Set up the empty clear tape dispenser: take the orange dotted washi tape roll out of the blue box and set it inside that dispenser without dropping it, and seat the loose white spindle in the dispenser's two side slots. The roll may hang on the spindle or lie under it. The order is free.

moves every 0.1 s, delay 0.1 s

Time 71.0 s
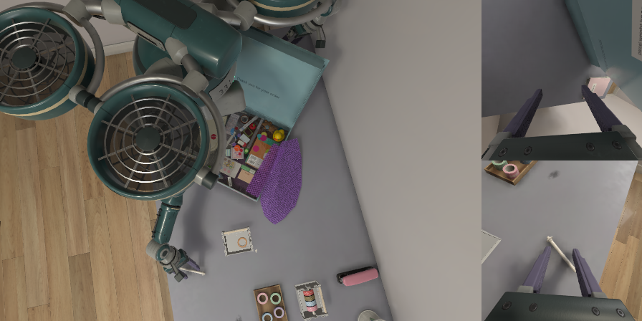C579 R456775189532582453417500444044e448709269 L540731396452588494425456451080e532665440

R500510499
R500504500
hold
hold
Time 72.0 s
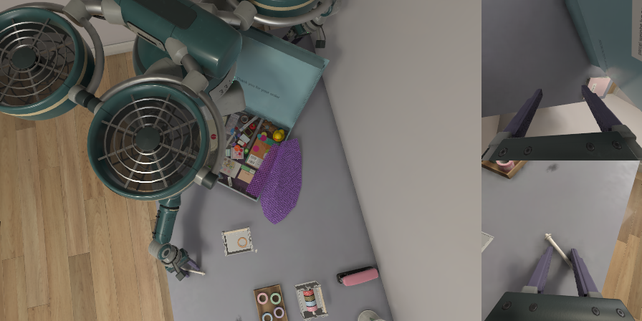C579 R456778189532582452417500444034e447708268 L540731396452588494425456451080e532665440

hold
R501501501500500500491
hold
R501502501501500500491
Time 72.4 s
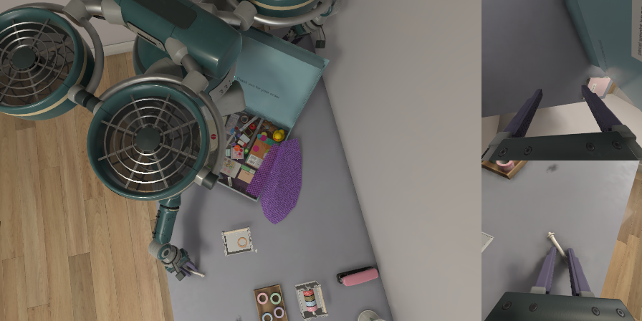C579 R456777189532582452417500444019e447709269 L540731396452588494425456451080e532665440

hold
R500503502501500501494
hold
R501503502500500500497
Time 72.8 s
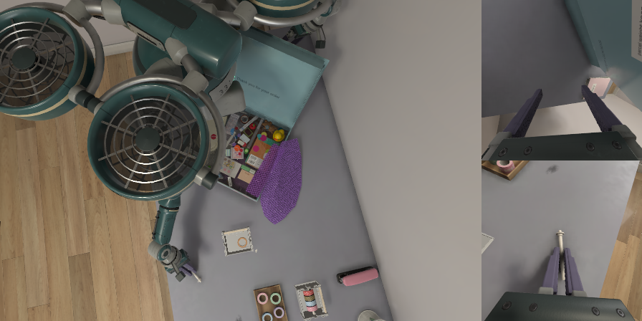C579 R456777188532582452417500444008e447708268 L540731396452588494425456451080e532665440

hold
hold
R501503502501500501500
R501503502501500501497
